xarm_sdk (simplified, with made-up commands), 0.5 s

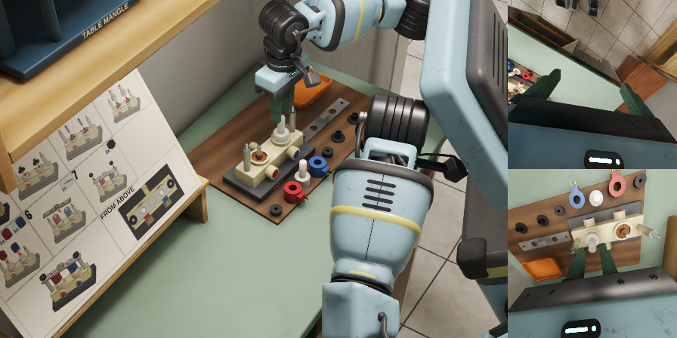R 565 -248 140, 0 0 -100, 40 92 0, 26. L 331 155 301, 0 0 -100, 0 100 0, 110. Base. Camera 320 846 1110, 19 -68 -71, -97 -26 -1
right.set_servo_cartesian([564.9, -247.9, 140.0, 179.9, -0.2, 156.3])
right.set_gripper_position(202)
left.set_servo_cartesian([330.9, 155.4, 300.6, -180.0, 0.0, 180.0])
left.set_gripper_position(850)
base.move(0.0, 0.0, 0.0)

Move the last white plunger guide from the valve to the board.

right.set_servo_cartesian([565.0, -247.8, 120.6, 179.8, -0.2, 156.3])
left.set_servo_cartesian([331.0, 155.4, 300.6, -180.0, 0.0, 180.0])
base.move(-0.1, -0.2, 0.0)
